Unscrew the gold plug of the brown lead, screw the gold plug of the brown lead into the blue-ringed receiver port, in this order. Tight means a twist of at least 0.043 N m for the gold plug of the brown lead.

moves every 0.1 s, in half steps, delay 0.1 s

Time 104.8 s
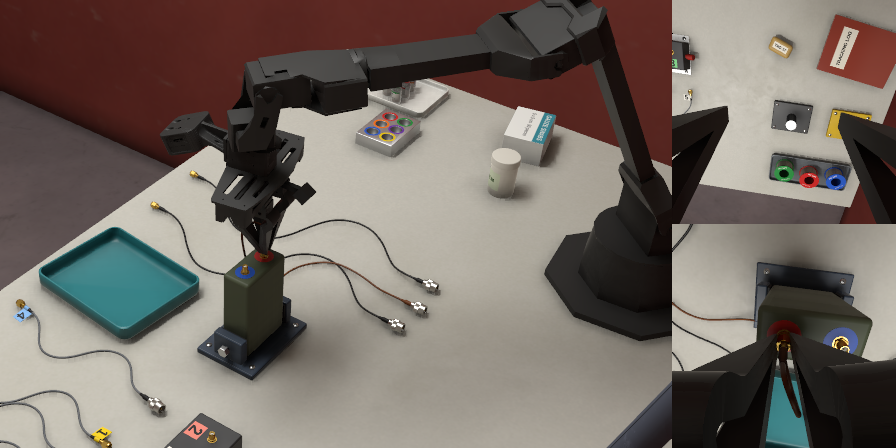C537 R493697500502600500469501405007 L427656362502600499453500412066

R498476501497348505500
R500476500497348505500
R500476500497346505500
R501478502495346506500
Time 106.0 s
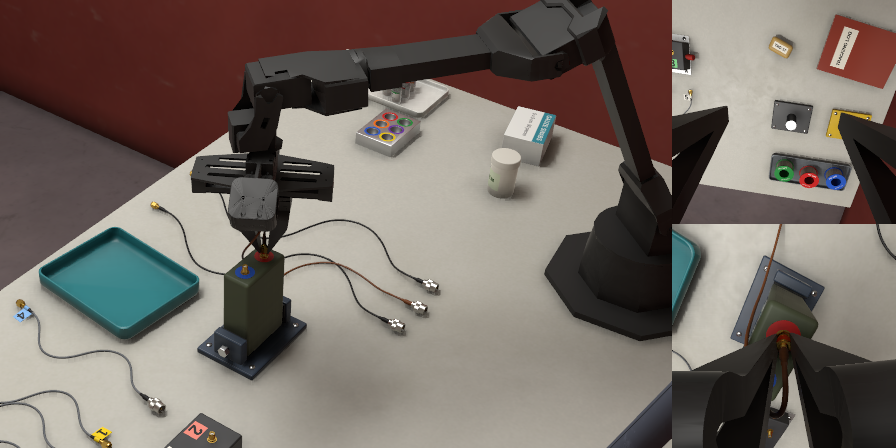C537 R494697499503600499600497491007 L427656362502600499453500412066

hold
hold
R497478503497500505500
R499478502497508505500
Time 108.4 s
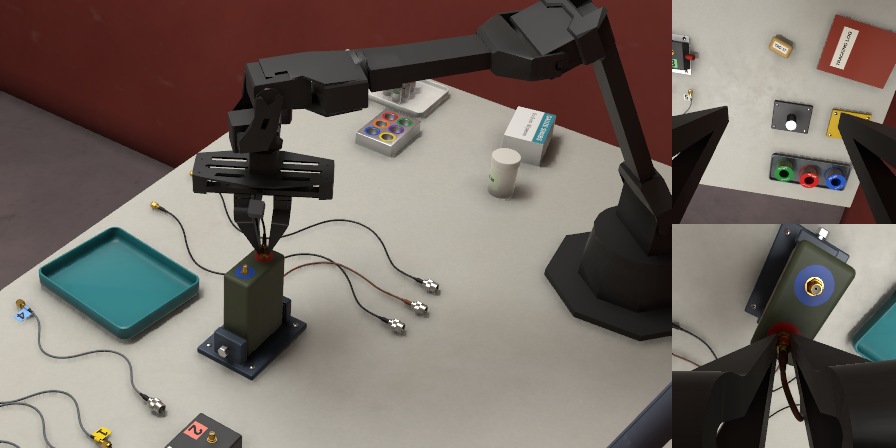C537 R494697500503600501400503507007 L427656362502600499453500412066

R494474502495368506500
R494474500495352506500
R494474500495348506500
R494474500495348506500
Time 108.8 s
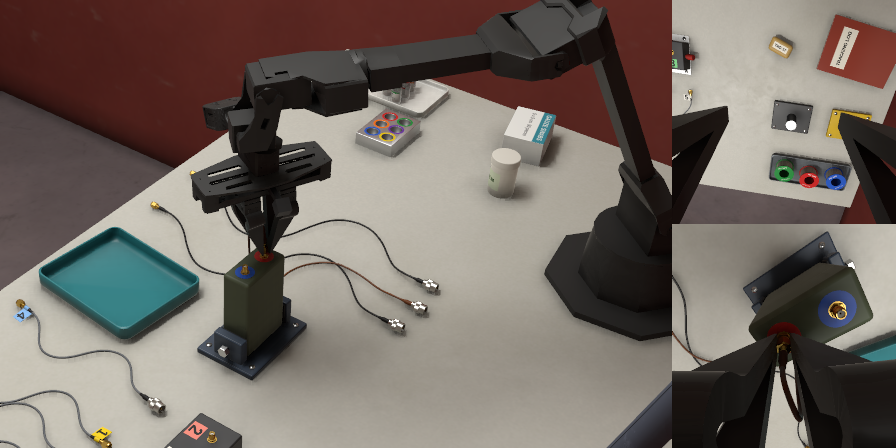C537 R494697500503600501417503445007 L427656362502600499453500412066

R494474500495348506500
R496474499495348506500
R496474499495346506500
R496474499495348506500
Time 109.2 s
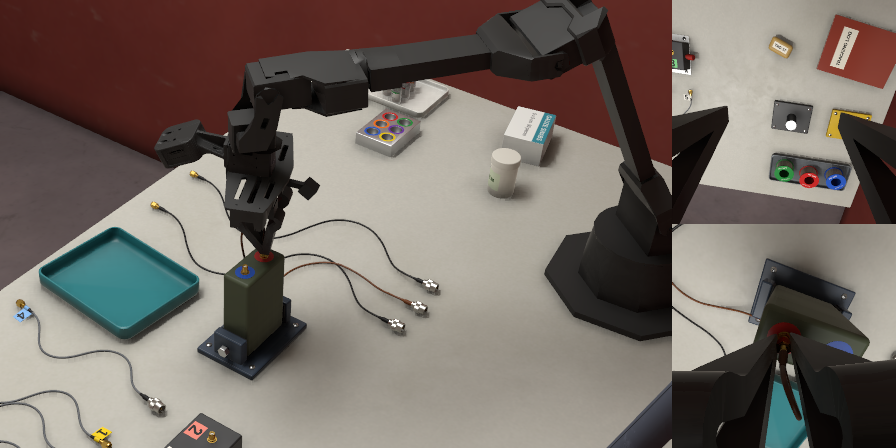C537 R493697500502600500491500400007 L427656362502600499453500412066

R496474501495348506500
R496474501495348506500
R496476501495348506500
R498476501495356506500
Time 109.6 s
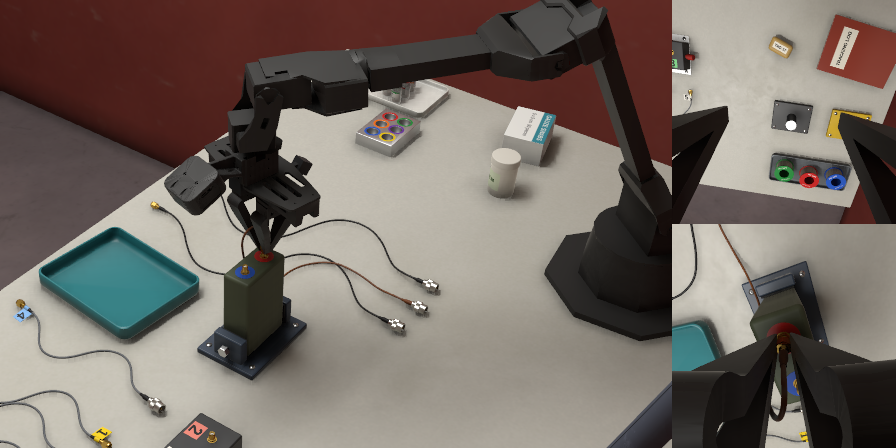C537 R494697499502600500572498431007 L427656362502600499453500412066

R497476503495396506500
hold
hold
hold
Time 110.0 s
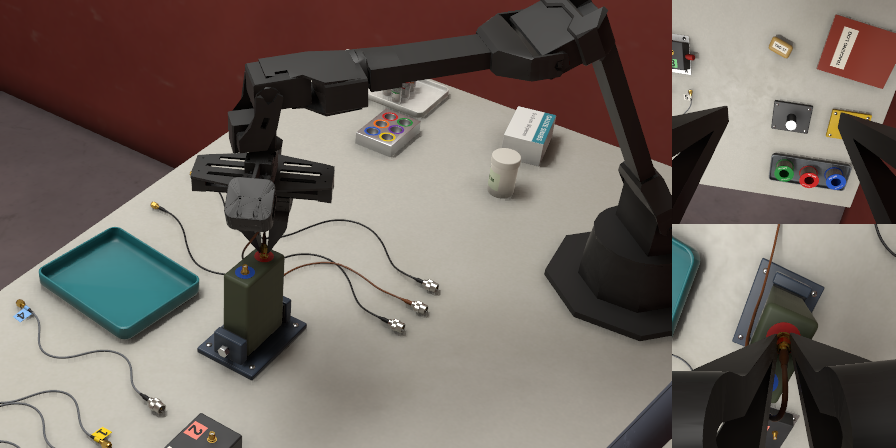C537 R494697499503600499599497490007 L427656362502600499453500412066

R495476504498498507512
hold
hold
R497476503
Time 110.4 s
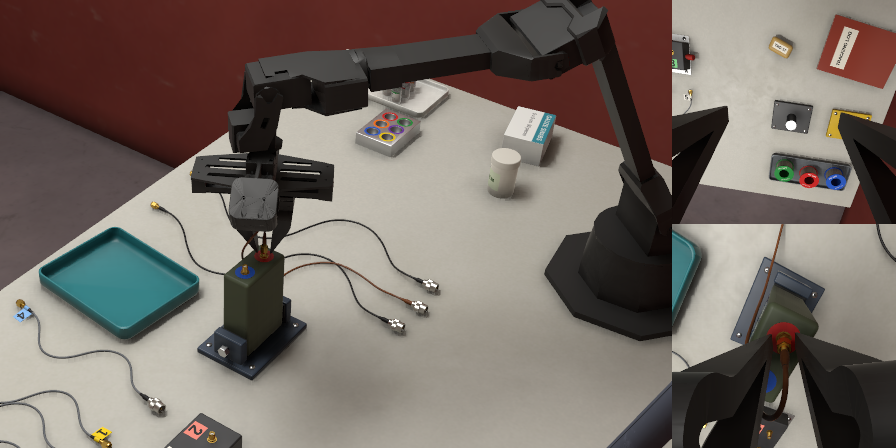C537 R494697499503600499600497492014 L427656362502600499453500412066

R497476503499528504500
R497476503499574504500
R495476504499620504500
R493476504502644506500
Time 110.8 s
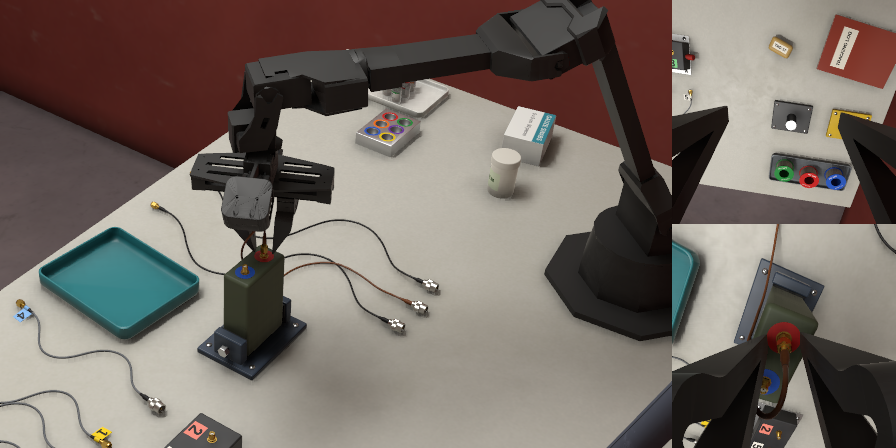C537 R494697499503600499597497478019 L427656362502600499453500412066

R493474504502652506500
R493474506502654506500
R493474506502654506500
R493474506502654506500
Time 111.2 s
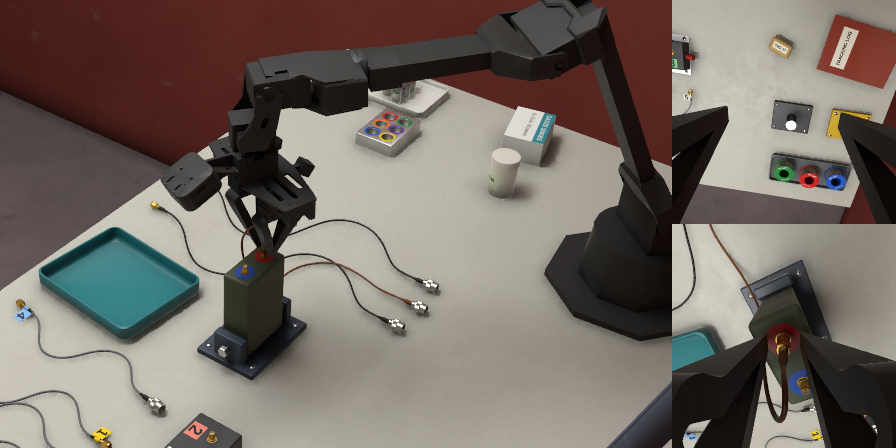C537 R494697499503600500547498412019 L427656362502600499453500412066

R493474506502654506500
R493474506502654506500
R493474506502654506500
R493474506502654508500
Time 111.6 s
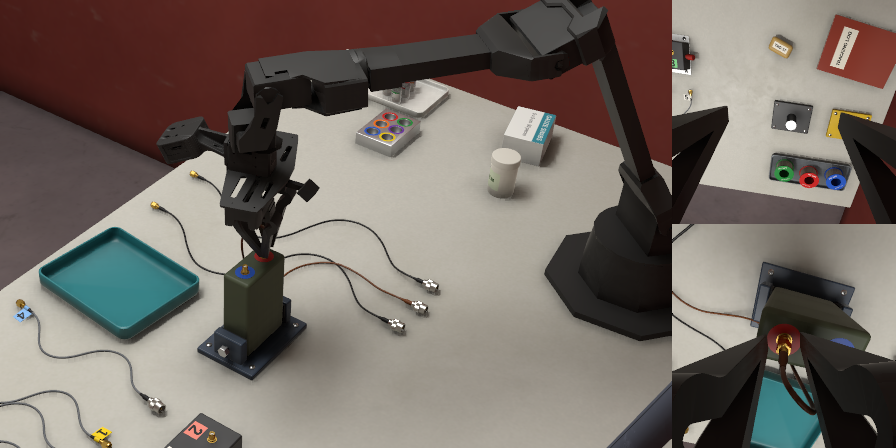C537 R494697500503600500471501404019 L427656362502600499453500412066

R493474506502654508500
R495474506502654506500
R495474504502628506481
R495474504500580506500
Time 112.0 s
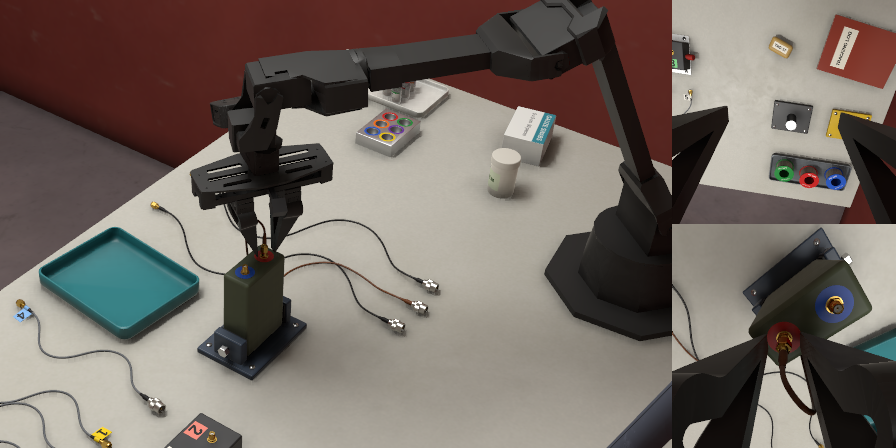C537 R494697500503600501404503473019 L427656362502600499453500412066

R495474504500536506500
hold
hold
hold
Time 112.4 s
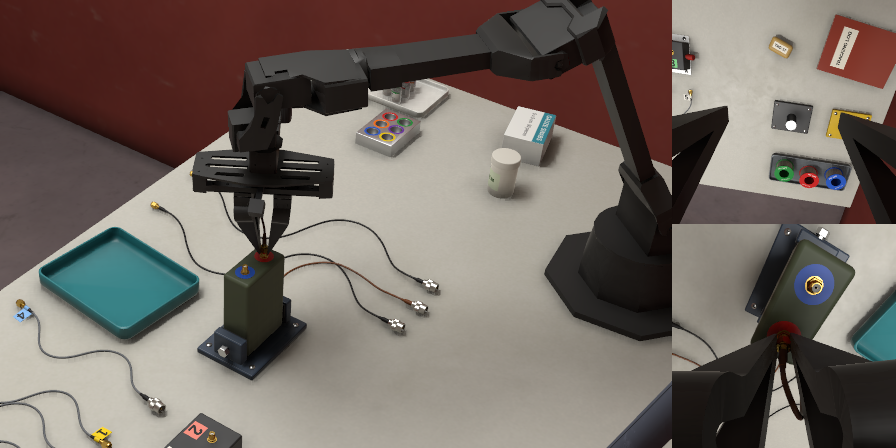C537 R494697500503600501400503507008 L427656362502600499453500412066

R495476504498476507500
R492476502498428507500
R492476502498382507500
R492476500496358507500
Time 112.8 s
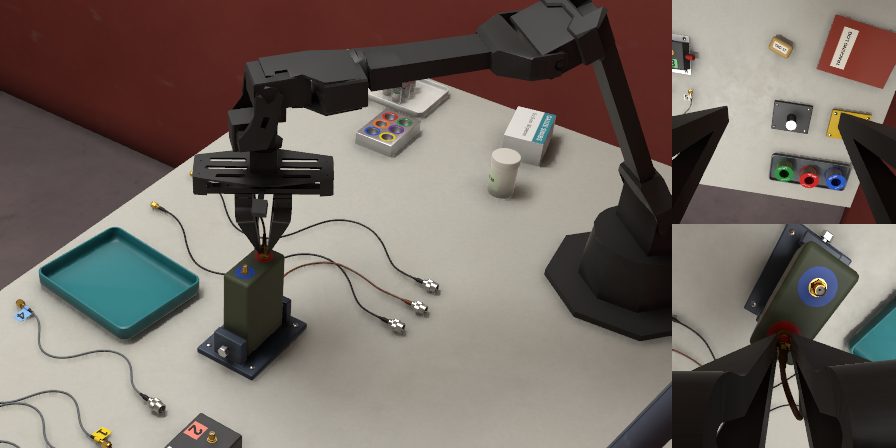C537 R494697500503600501400503493007 L427656362502600499453500412066

R492476500496350507500
R492476500495348506500
R494476500495348506500
R496476499496348507500
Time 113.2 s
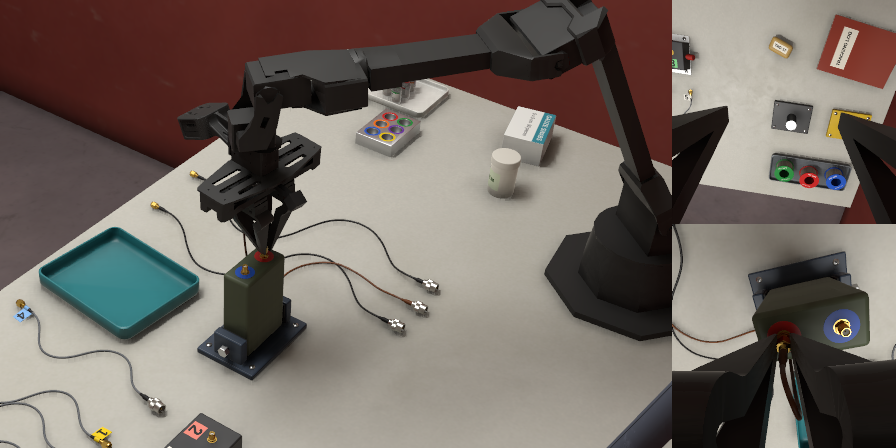C537 R494697500502600501431502428007 L427656362502600499453500412066

R496476499496348507500
R498476501496348507500
R498476501496348507500
R498476501495348506500
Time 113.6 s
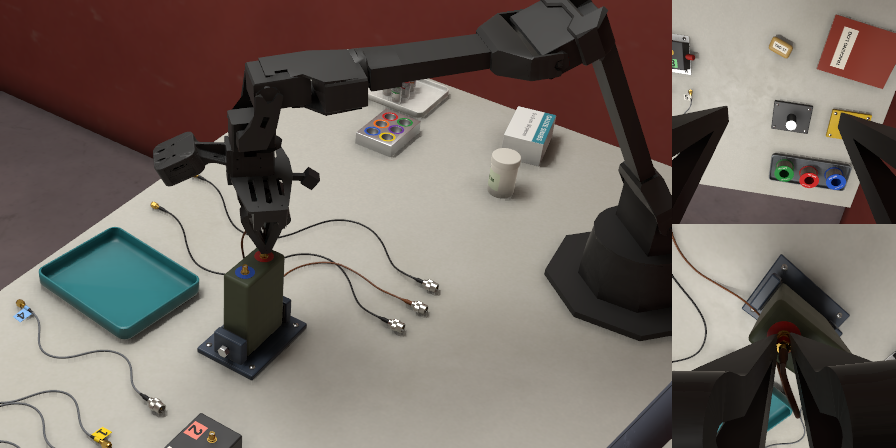C537 R493697500502600500525499403007 L427656362502600499453500412066

R498476501495348506500
R499476502495348506500
R497476503497374505500
R497476503497422505500
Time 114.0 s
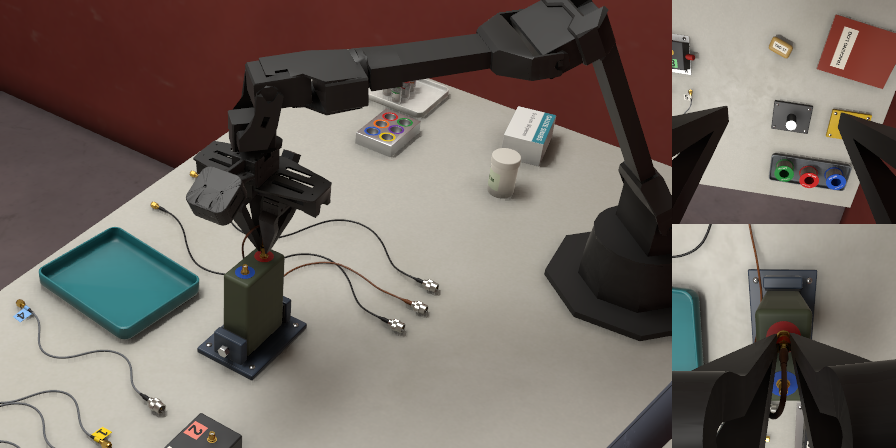C537 R494697499503600499591497459007 L427656362502600499453500412066

hold
hold
R495476504500498506512
hold
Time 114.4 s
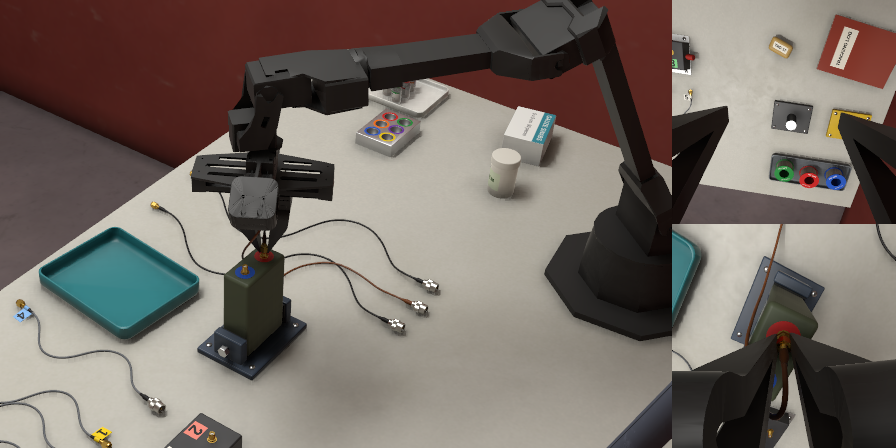C537 R494697499503600499600497491007 L427656362502600499453500412066

hold
hold
R494476502497508505500
R494476502497548505500
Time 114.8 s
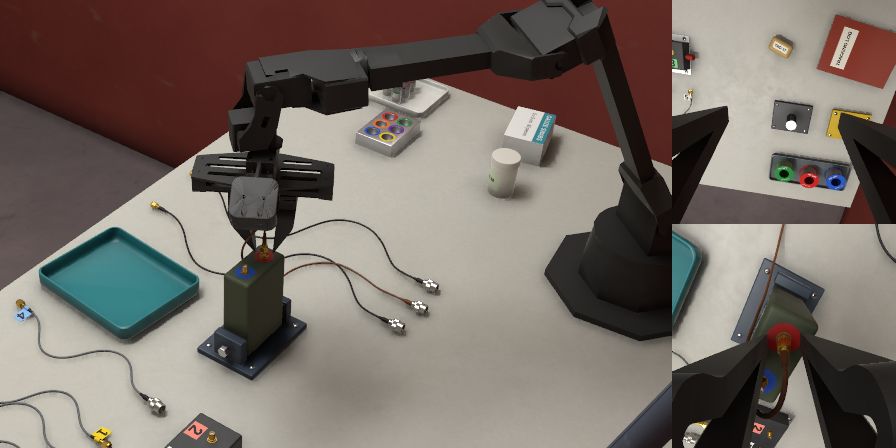C537 R494697499503600499600497491019 L427656362502600499453500412066

R492476502500598506500
R490476503500634506500
R491476505502650506500
R493476504502654506500
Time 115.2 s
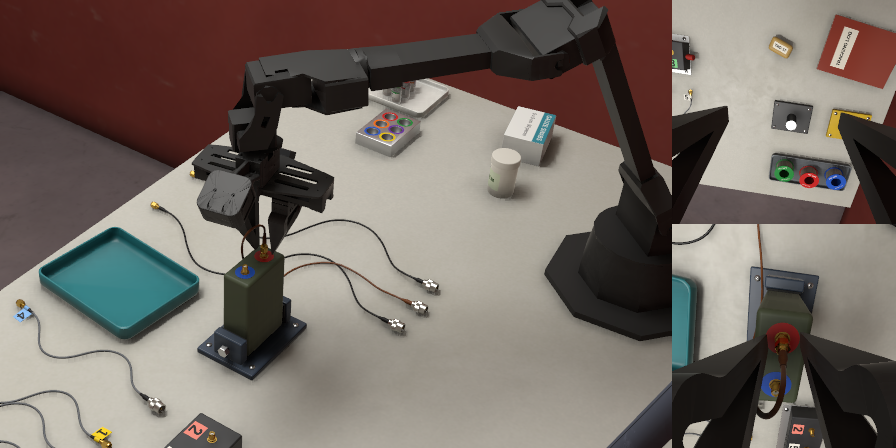C537 R494696499503600499587497450019 L427656362502600499453500412066

R493474504502654506500
R493474504502654506500
R493474504502654506500
R493476506502654506500
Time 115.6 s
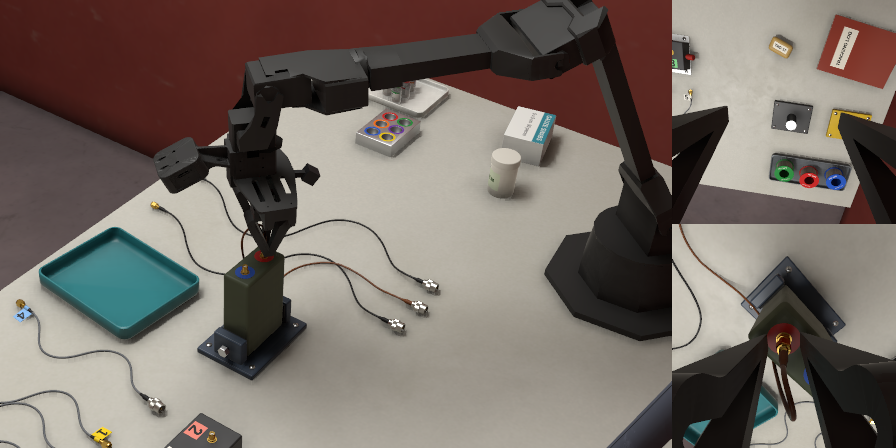C537 R494696500502600500516499401019 L427656362502600499453500412066

R493476506502654506500
R494476508502654506500
R496476507502654506500
R495476506504654505500
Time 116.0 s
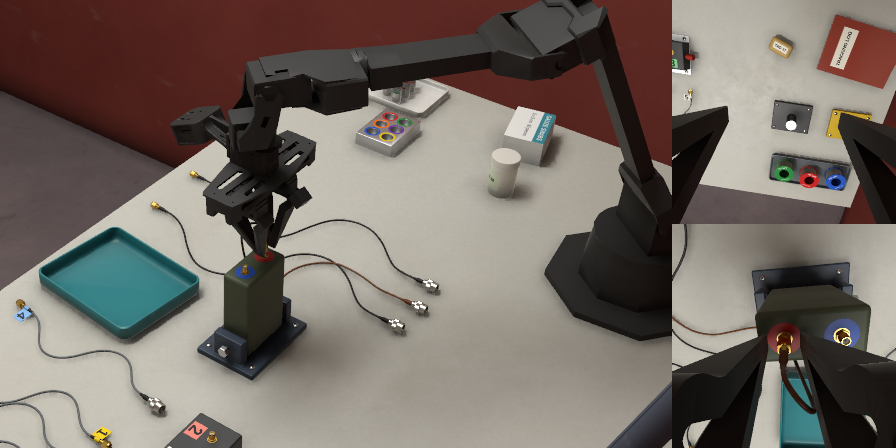C537 R494696500503600500432502426019 L427656362502600499453500412066

R497476505504646505481
R497478503502604506500
R494478502500556506500
hold
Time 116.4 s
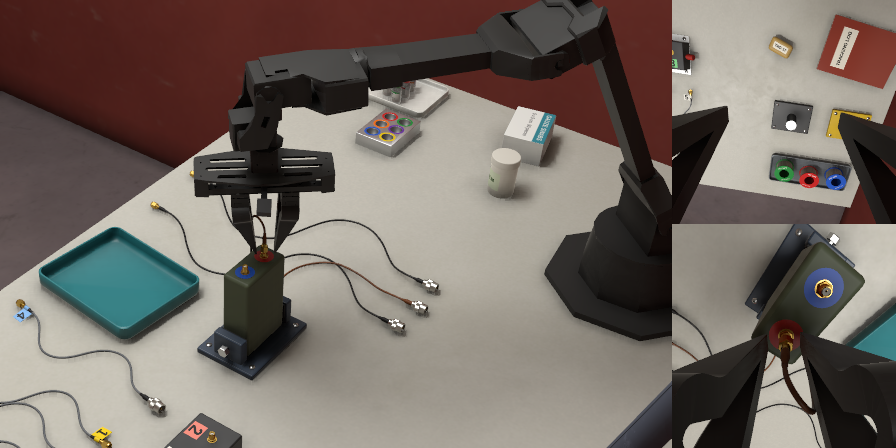C537 R494696500504600501400504499019 L427656362502600499453500412066

hold
hold
hold
hold
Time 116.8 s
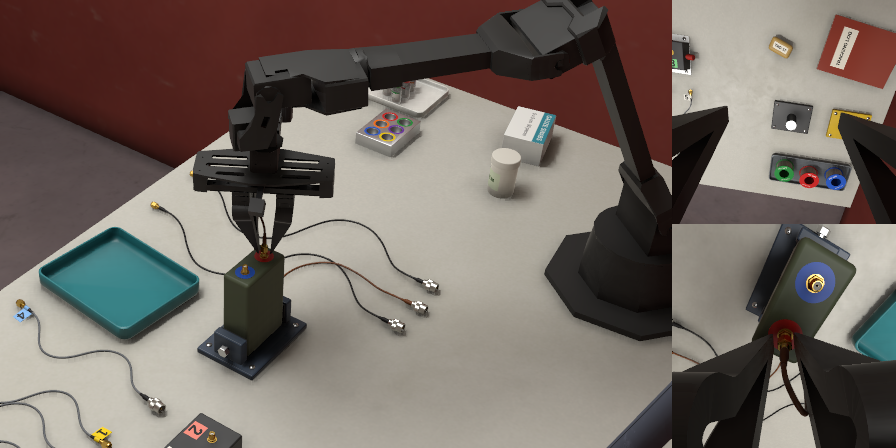C537 R494696500503600501400503507009 L427656362502600499453500412066

R496478501498494507500
R494476500498452507500
R494476500497402505500
R493476498495366506500
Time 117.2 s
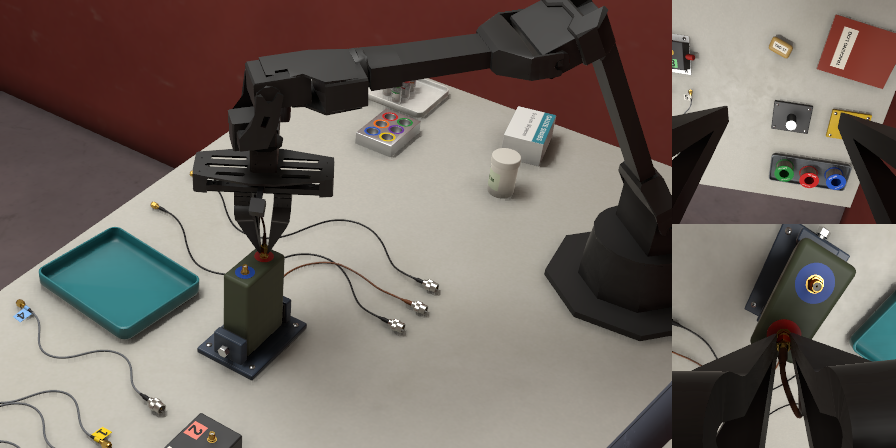C537 R494696500503600501400503500007 L427656362502600499453500412066

R493476498495352506500
R495476497495348506500
R495476497495348506500
R495476497495348506500
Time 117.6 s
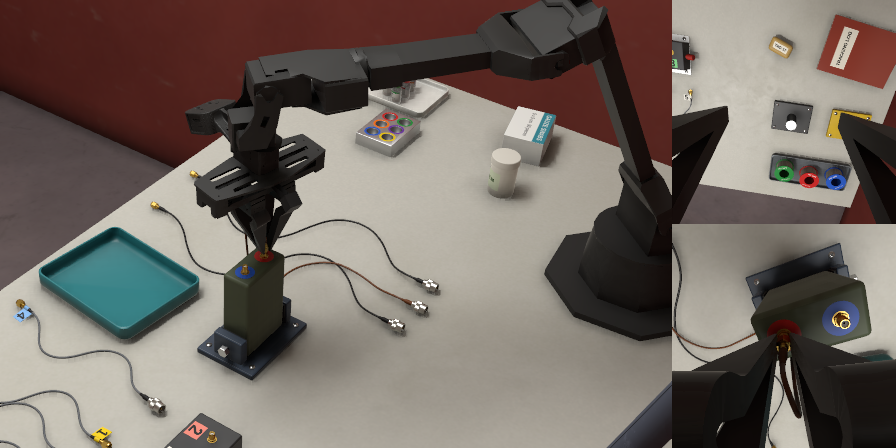C537 R493696500502600501431502428007 L427656362502600499453500412066

R496476499497348505500
R498476499497348505500
R498476499497346505500
R498476501497346505500
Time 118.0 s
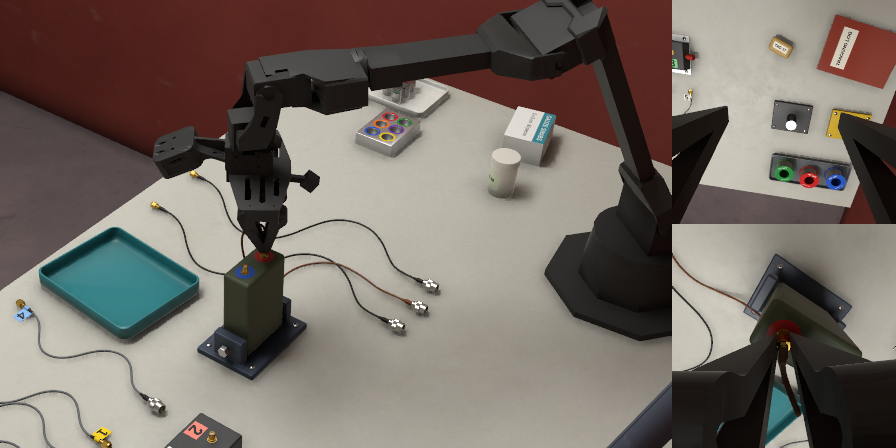C537 R493696500502600500513499401007 L427656362502600499453500412066

R498476501495346506500
R499476502495348506500
R499476502495356506500
R499476502497398505500
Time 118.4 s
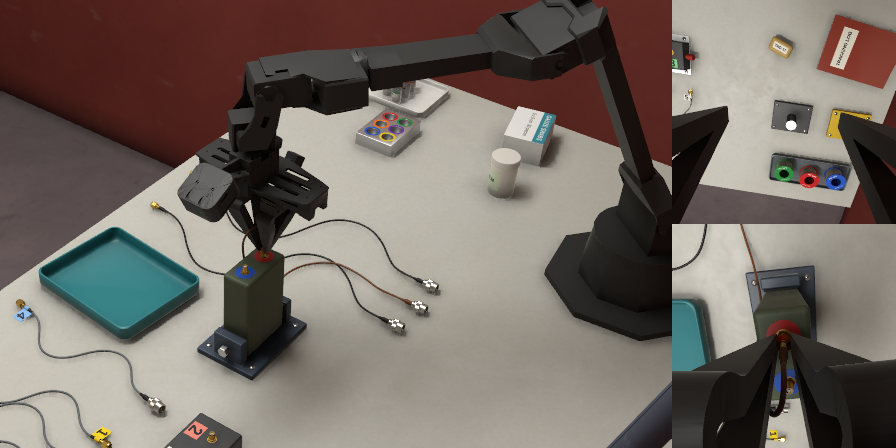C537 R494696499502600499586498449007 L427656362502600499453500412066

R497476503497446505500
hold
hold
R495476504500498506512
